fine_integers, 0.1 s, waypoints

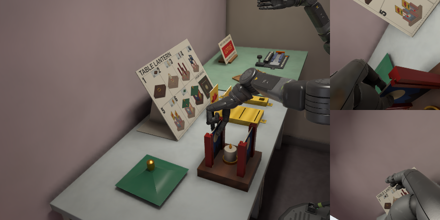R 442 -251 492, 16 99 3, 99 -17 3, 96, tips 15 -12 123, 21 106 124, 4 106 125, -13 107 122, -28 104 102. L 490 378 150, 1 43 -90, -100 -3 -3, 0, tips 16 -35 125, 17 -52 126, 6 -45 63, -10 -43 56, -22 -42 51. Base. Camera 199 1169 725, 46 -74 -49, -87 -48 -9
44248,-25135,49216,-12983,-11314,-13640,9600,1494,-1202,12307,2112,10565,12424,394,10633,12532,-1255,10668,12163,-2815,10436,10223,48998,37753,15032,-20065,19278,4198,0,1571,-3463,12491,1666,-5195,12577,645,-4513,6255,-1001,-4259,5603,-2190,-4156,5117,0,0,0

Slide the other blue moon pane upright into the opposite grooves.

44233,-25136,49221,-12978,-11318,-13666,9600,1492,-1200,12307,2112,10562,12425,393,10631,12533,-1256,10666,12164,-2815,10434,10224,48978,37728,15079,-20008,19213,4134,178,1596,-3145,12446,1577,-5645,12645,648,-4439,6330,-1048,-4212,5646,-2159,-4154,5117,-38,65,2
